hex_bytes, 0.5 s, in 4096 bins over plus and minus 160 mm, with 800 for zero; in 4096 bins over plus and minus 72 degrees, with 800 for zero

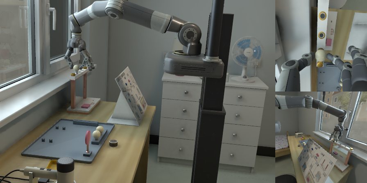R -360 369 2013, 1 100 0, 99 0 -13, 34, tips 0 -31 176, 30 96 176, 0 27 178, -30 95 176. Base. Camera 653, 1 25 97, 100 -5 0

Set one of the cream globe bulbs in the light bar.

8007F58397FE8008B3DF9800800800800800800800800800800800800800800800
